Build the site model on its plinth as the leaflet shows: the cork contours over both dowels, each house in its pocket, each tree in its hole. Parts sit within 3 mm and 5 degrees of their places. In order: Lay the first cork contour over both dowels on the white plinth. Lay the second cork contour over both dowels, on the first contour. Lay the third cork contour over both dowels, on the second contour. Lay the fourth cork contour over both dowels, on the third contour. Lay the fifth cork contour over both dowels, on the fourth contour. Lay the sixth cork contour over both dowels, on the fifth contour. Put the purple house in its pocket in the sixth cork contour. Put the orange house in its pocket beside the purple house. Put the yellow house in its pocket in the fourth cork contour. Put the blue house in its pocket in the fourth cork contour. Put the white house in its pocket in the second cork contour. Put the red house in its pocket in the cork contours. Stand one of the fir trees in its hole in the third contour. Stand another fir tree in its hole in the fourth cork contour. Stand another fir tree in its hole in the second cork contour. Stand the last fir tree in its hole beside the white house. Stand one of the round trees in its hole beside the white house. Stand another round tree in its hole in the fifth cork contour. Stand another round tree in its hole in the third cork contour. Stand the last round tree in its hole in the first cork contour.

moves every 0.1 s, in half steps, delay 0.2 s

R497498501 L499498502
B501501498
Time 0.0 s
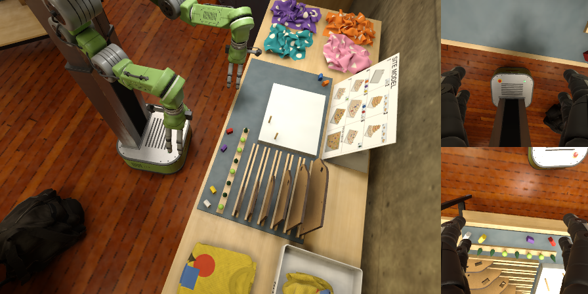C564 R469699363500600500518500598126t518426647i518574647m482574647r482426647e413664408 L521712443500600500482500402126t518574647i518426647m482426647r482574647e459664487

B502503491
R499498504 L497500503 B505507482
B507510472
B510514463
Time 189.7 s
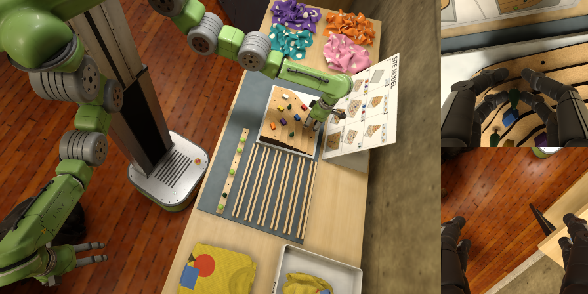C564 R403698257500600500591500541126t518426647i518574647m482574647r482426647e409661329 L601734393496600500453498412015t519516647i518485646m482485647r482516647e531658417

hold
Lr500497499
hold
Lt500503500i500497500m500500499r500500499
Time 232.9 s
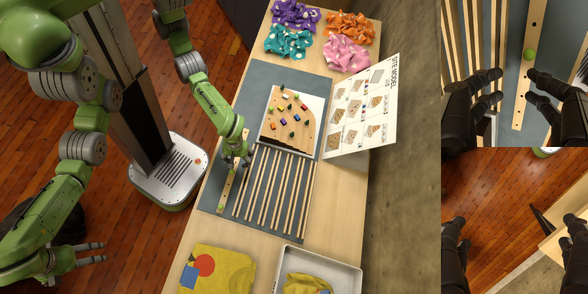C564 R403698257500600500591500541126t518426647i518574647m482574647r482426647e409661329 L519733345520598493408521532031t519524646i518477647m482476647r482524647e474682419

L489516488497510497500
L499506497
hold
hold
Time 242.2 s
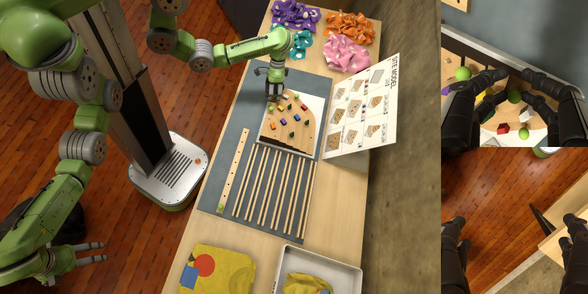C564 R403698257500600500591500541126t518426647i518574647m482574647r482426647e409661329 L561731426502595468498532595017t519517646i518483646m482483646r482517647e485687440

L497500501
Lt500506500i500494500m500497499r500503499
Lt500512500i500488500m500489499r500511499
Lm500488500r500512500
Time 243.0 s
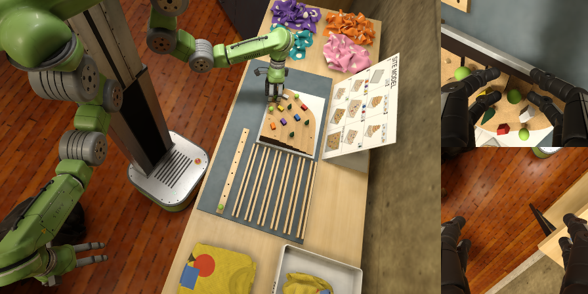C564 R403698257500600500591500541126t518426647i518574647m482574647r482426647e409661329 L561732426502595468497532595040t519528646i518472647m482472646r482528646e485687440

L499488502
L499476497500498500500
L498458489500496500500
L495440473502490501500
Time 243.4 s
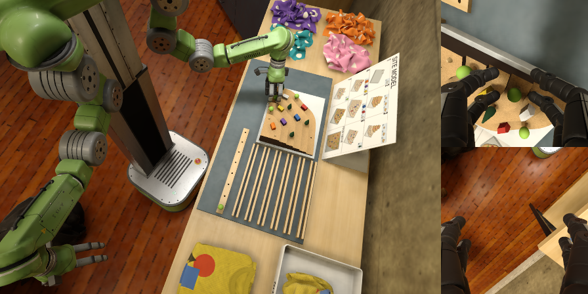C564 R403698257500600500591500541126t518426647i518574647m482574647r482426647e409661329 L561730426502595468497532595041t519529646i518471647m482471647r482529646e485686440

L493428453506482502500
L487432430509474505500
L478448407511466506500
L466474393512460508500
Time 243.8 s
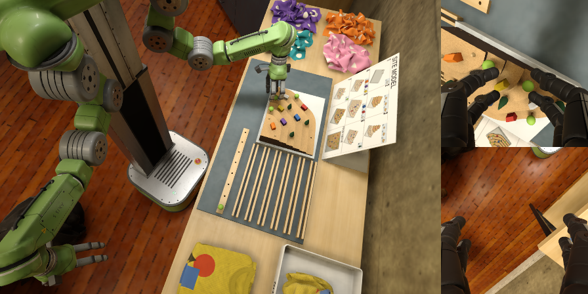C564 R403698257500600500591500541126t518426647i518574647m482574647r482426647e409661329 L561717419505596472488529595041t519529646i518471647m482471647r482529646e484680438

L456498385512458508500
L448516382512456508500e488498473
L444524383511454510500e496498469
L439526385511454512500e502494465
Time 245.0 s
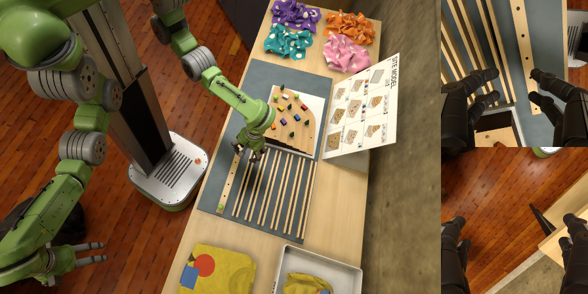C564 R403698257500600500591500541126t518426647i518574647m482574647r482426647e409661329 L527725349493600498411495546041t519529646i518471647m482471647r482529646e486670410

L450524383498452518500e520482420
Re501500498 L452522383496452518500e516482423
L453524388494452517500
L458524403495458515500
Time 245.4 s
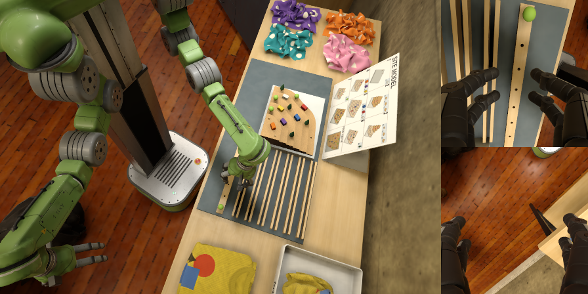C564 R403698257500600500591500541126t518426647i518574647m482574647r482426647e409661329 L515731324482598495402483514041t519529646i518471647m482471647r482529646e490665393

L467526425494468511500
L481520451495478507500
L492516476496488505500
L500508494
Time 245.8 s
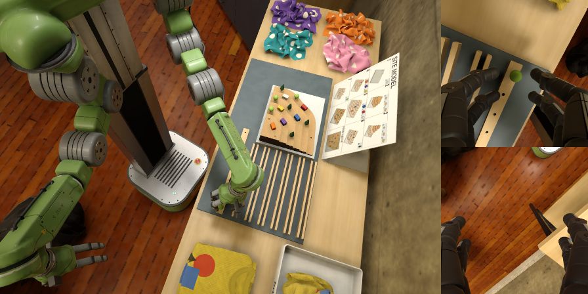C564 R403698257500600500591500541126t518426647i518574647m482574647r482426647e409661329 L507736305475596488404474488041t519529646i518471647m482471647r482529646e491662382

hold
hold
hold
hold
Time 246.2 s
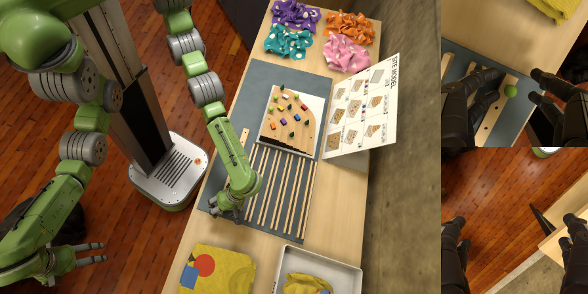C564 R403698257500600500591500541126t518426647i518574647m482574647r482426647e409661329 L506738303474596486405472485041t519529646i518471647m482471647r482529646e492662381

L501506503498498499500t500495500i500505500m500506500r500495500
L501514504t500490500i500511500m500511500r500489500
L500518506t500489500i500511500m500511500r500489500
L501516504t500497500i500505499m500505499r500495499
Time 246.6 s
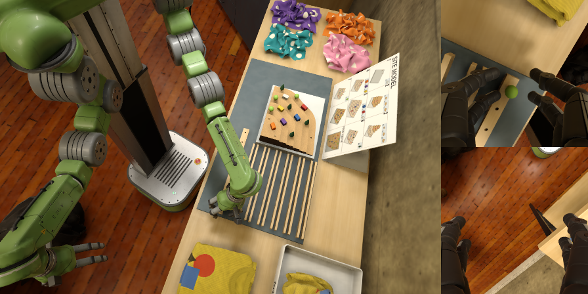C564 R403698257500600500591500541126t518426647i518574647m482574647r482426647e409661329 L506739303474595485405472485032t519524646i518476647m482476647r482524646e491663381

L499510502t500500501i500501500m500502500r500499500
L499506502t500499500i500502500m500502500r500499500
Lt500496499i500505499m500505499r500495499
Lt500499500i500500501m500501500r500501500
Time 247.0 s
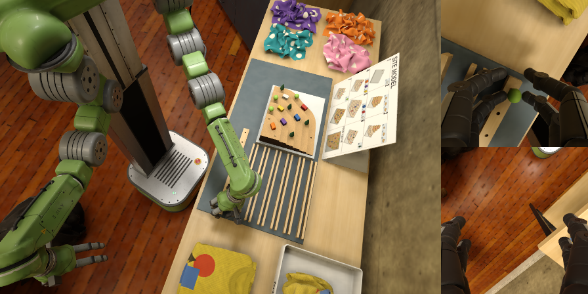C564 R403698257500600500591500541126t518426647i518574647m482574647r482426647e409661329 L507742303474596485405472485022t519519647i518481646m482482646r482519646e492664381

Lt500497499i500504499m500504499r500496499
hold
Lt500497499m500505498r500495499
Lt500501501i500498501m500499500r500499501
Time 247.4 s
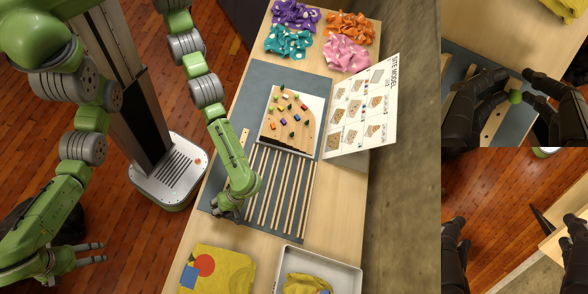C564 R403698257500600500591500541126t518426647i518574647m482574647r482426647e409661329 L507742303475596485405472485014t519516646i518485646m482484646r482518646e492664381

L499496504
L499494504m500499501
L499490504
L499488502r500498500
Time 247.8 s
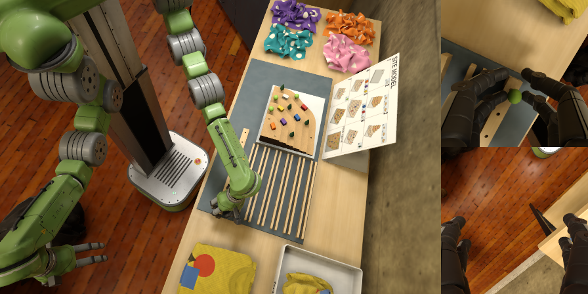C564 R403698257500600500591500541126t518426647i518574647m482574647r482426647e409661329 L506742303475596485405472485016t519516647i518484647m482482647r482518647e492664381

L499486502m500501500
L499486502r500499499
L499484504m500502499r500499499
L501484504
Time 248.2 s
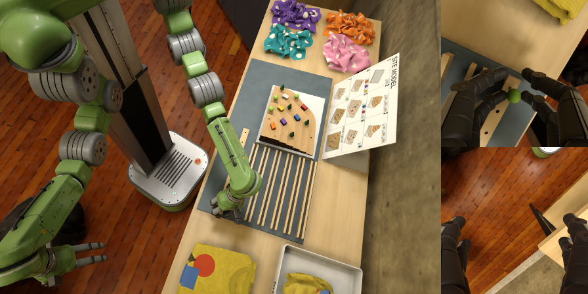C564 R403698257500600500591500541126t518426647i518574647m482574647r482426647e409661329 L506740303475595485405472485017t519516647i518484647m482482647r482517647e491663381

L507476509500498500500
L517468517500494500500m500502499
L537462534500488500500
L557464550500482500500
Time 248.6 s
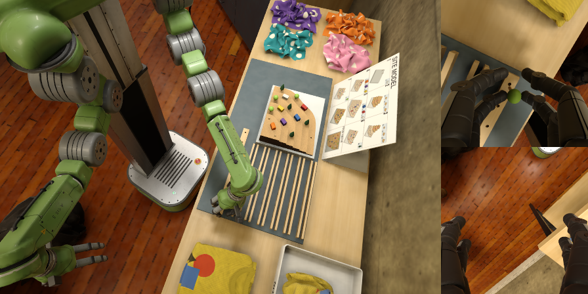C564 R403698257500600500591500541126t518426647i518574647m482574647r482426647e409661329 L508735304475596484405472483017t519516647i518484647m482483647r482517647e492662383

L580472568500476500500r500498499
L595478578499472502500m500502500e526508552
L602482585501468503500e531508551
L604484585502468501500e530504547
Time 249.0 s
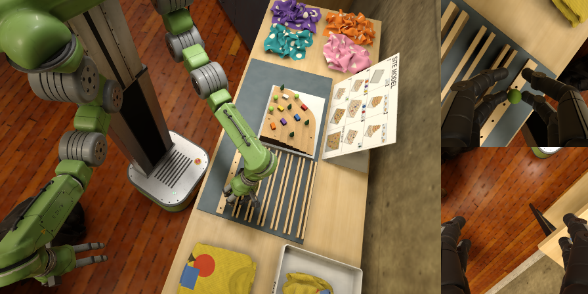C564 R403698257500600500591500541126t518426647i518574647m482574647r482426647e409661329 L524729316478595480409472468017t519516647i518484647m482483646r482517646e496663393

L604488585501468498500r500498500e532502543
L604492583500468500500e533500539
L602494585500468500500e537498534
L602494585502468501500r500497499e539496533
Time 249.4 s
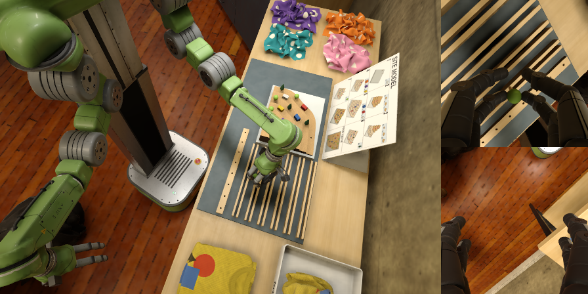C564 R403698257500600500591500541126t518426647i518574647m482574647r482426647e409661329 L546727333482595475419471448017t519516647i518484647m482483647r482517647e502664403

L604494585503468499500
L604494583501466498500
L604496583501466498500m500503499
L604496585500468500500
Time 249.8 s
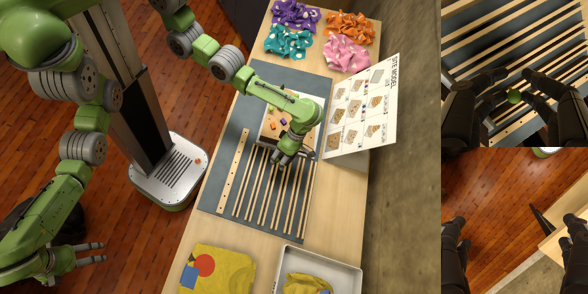C564 R403698257500600500591500541126t518426647i518574647m482574647r482426647e409661329 L567726350488595472434471431017t519516647i518484647m482483647r482517647e510662410

L602500585500468500500
L602504585501468498500
Re501498498 L597508579501468498500e557488524
Re500496500 L590512574501472498500e555496524
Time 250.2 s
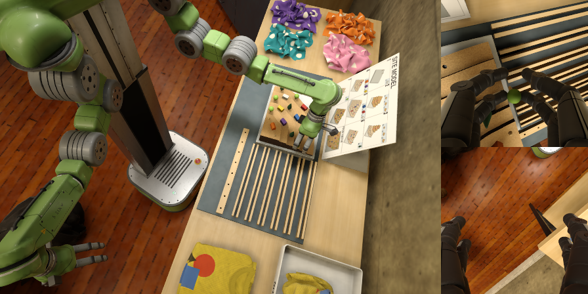C564 R403698257500600500591500541126t518426647i518574647m482574647r482426647e409661329 L589726367494595470452471417017t519516647i518484647m482483647r482517647e522658415

L570518559501478498500e546496519
L549518541501484498500e534492512
L524516521501490498500
L508510507
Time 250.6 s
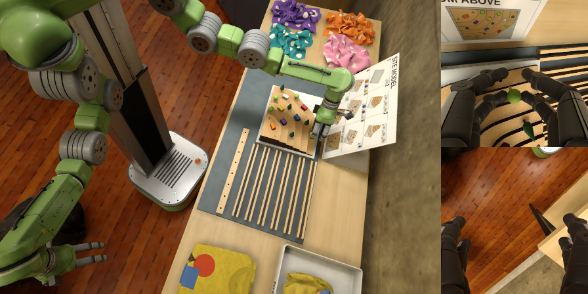C564 R403698257500600500591500541126t518426647i518574647m482574647r482426647e409661329 L605730379499595470466471410017t519516647i518484647m482483647r482517647e532656420

L499506502r500497499
hold
Lm500503498
hold
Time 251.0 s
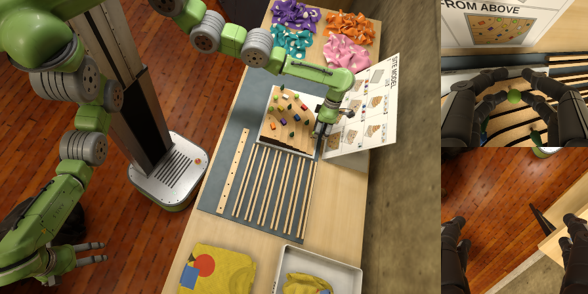C564 R403698257500600500591500541126t518426647i518574647m482574647r482426647e409661329 L606731380500595470468472410017t519516647i518484647m482483647r482517647e533657420

hold
Lm500503499
L496498499
Lm500503500
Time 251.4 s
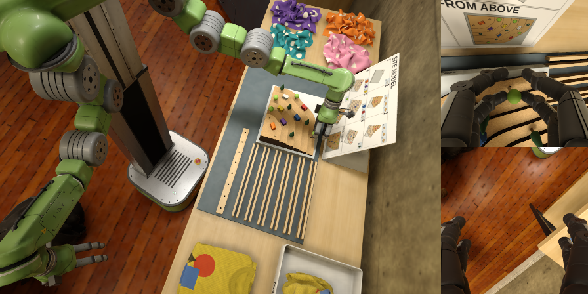C564 R403698257500600500591500541126t518426647i518574647m482574647r482426647e409661329 L606731380500595470468472410017t519516647i518484647m482483646r482517647e533657420

hold
hold
hold
hold
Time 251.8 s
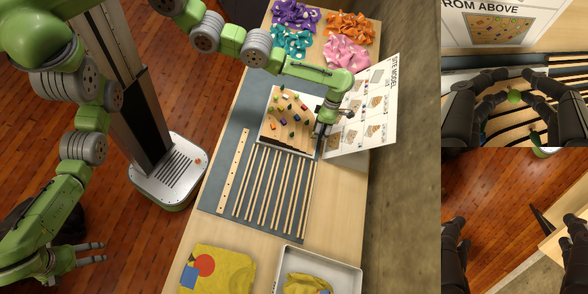C564 R403698257500600500591500541126t518426647i518574647m482574647r482426647e409661329 L606731380500595470468472410017t519516647i518484647m482483647r482517647e533657420

L497500503r500496499
L497500503498500499500
L495502502
L495504502
L493506502
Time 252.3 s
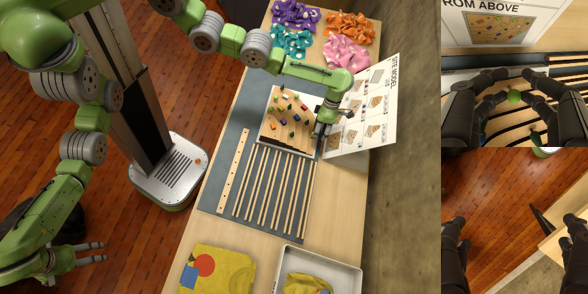C564 R403698257500600500591500541126t518426647i518574647m482574647r482426647e409661329 L606732380500595469468471410017t519516647i518484647m482483647r482517647e533657420

L493506502
Lm500504499
L497500501
hold
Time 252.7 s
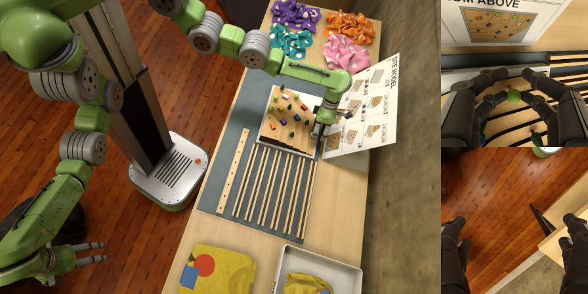C564 R403698257500600500591500541126t518426647i518574647m482574647r482426647e409661329 L605733380500595469468471410017t519516647i518484647m482483647r482517647e532658420

hold
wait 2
Lr500497500
hold
Lr500497499
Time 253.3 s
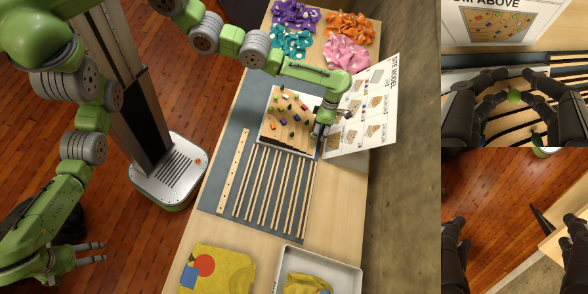C564 R403698257500600500591500541126t518426647i518574647m482574647r482426647e409661329 L605733380500595469468471410017t519516647i518484647m482483647r482517647e532658420

hold
hold
hold
hold
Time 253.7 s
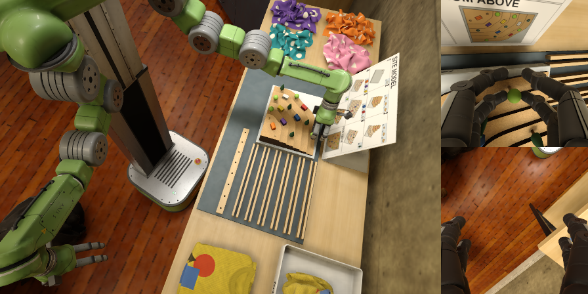C564 R403698257500600500591500541126t518426647i518574647m482574647r482426647e409661329 L605733380500595469468471410017t519516647i518484647m482483647r482517647e532658420

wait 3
Lm500503499
hold
hold
Lr500496498
hold
hold
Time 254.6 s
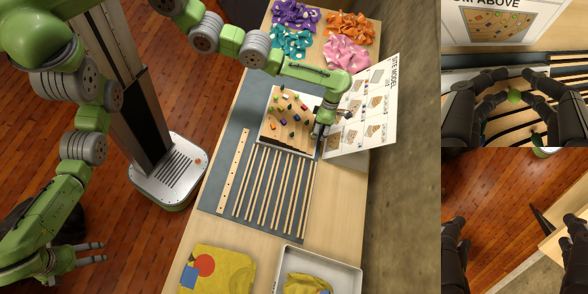C564 R403698257500600500591500541126t518426647i518574647m482574647r482426647e409661329 L605733380500595469468471410017t519516647i518484647m482483647r482517647e532658420

hold
Lr500497499
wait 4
Lr500497500
hold
hold
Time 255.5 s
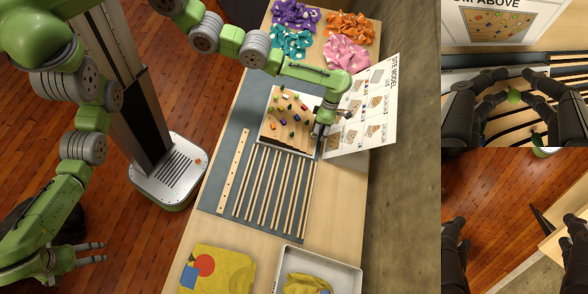C564 R403698257500600500591500541126t518426647i518574647m482574647r482426647e409661329 L605733380500595469468471410017t519516647i518484647m482483647r482517646e532658420

hold
hold
Lr500497499
hold
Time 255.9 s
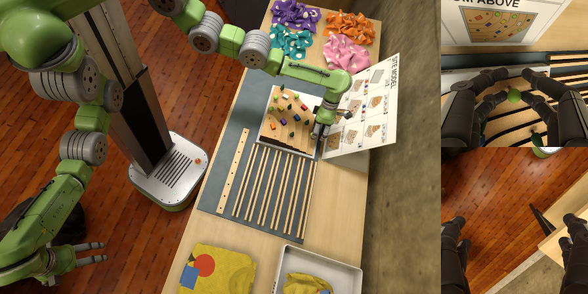C564 R403698257500600500591500541126t518426647i518574647m482574647r482426647e409661329 L605733380500595469468471410017t519516647i518484647m482483647r482517647e532658420

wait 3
L499502502498500506500m500504498
L501506503497500509500
Re501498498 L503506503r500497498e519494500
Lm500503499e504508501
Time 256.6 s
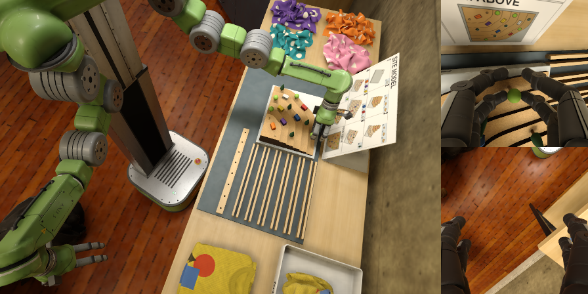C564 R403698257500600500591500541126t518426647i518574647m482574647r482426647e409661329 L605734380497595468469469410017t519516647i518484647m482484646r482517647e535656420

L497502503
hold
hold
Lm500503500
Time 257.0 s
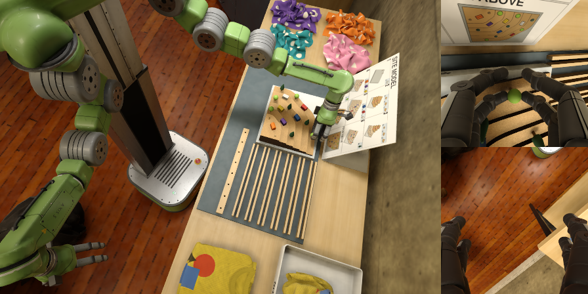C564 R403698257500600500591500541126t518426647i518574647m482574647r482426647e409661329 L606735380496595468469468410017t519516647i518484647m482484646r482517646e535657420

hold
Lr500496500
hold
L497498501t500503500i500497500m500500499r500499500
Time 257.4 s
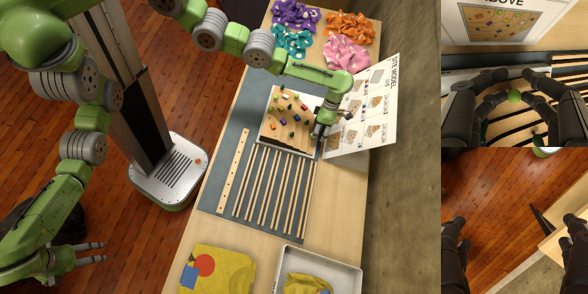C564 R403698257500600500591500541126t518426647i518574647m482574647r482426647e409661329 L606735380496595468469468410017t519516647i518484647m482483647r482517646e535657420

Lt500509500i500491500m500493499r500506499
L497498501t500509500i500490500m500490499r500509499
Lm500490500r500509500
Lt500503500m500495501
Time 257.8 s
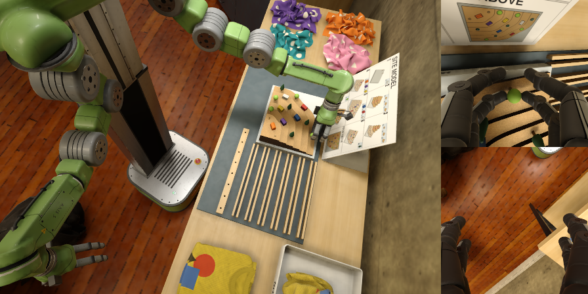C564 R403698257500600500591500541126t518426647i518574647m482574647r482426647e409661329 L606735380496595468469468410031t519524647i518477647m482478646r482521646e535657420

hold
Lr500501500
L497492501
L497484501
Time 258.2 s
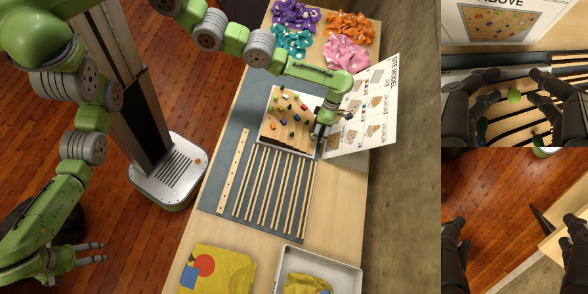C564 R403698257500600500591500541126t518426647i518574647m482574647r482426647e409661329 L606735380496595468469468410038t519527647i518473647m482473647r482527646e535657420

L496472505500506500500
L492464512500516500500
L486460521501532498500
L481464529503550497500
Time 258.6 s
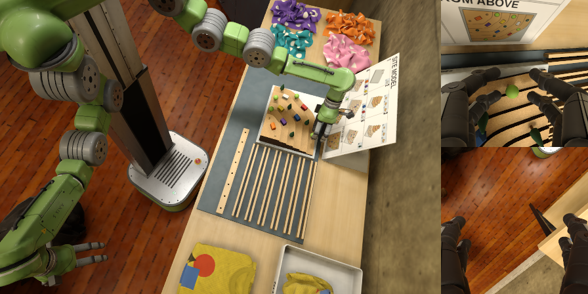C564 R403698257500600500591500541126t518426647i518574647m482574647r482426647e409661329 L605730381495595468464469412038t519527647i518473647m482473647r482527646e535656420

L476470538505566498500
L474476544505576498500e511486504
L473480546506580496500e508492503
L473480546506582496500e502496501
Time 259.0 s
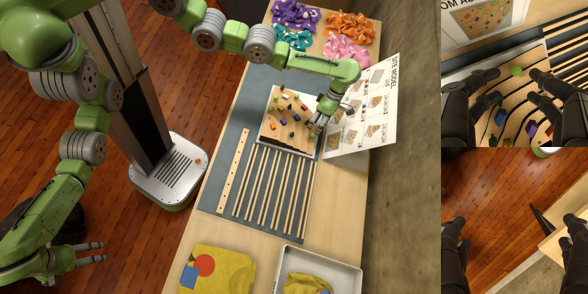C564 R403698257500600500591500541126t518426647i518574647m482574647r482426647e409661329 L601724388485596475430472434038t519527647i518473647m482473647r482527646e536653422

L475480546506582496500e501498498
L478484545505582498500e496506499
L481488542504580495500
L483492541504580495500
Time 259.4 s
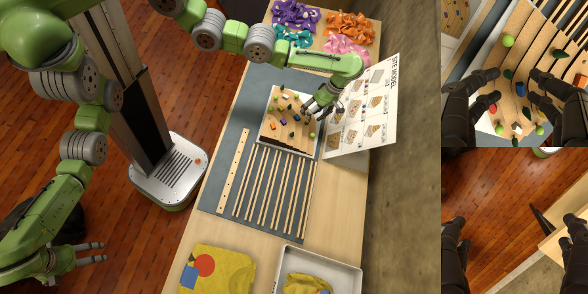C564 R403698257500600500591500541126t518426647i518574647m482574647r482426647e409661329 L596720397478597490404477484038t519527647i518473647m482473647r482527646e535654422

L485494543502580494500
L482494545500582494500
L478494545500582494500
L476494545499582496500
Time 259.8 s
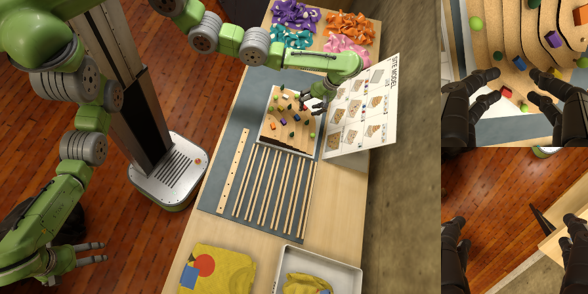C564 R403698257500600500591500541126t518426647i518574647m482574647r482426647e409661329 L594719406481598503410482539038t519527647i518473647m482473647r482527646e530660423

L476496545498580495500
L476496545498580495500
L475496546497580497500e459530520
L477494547496582499500e460522522
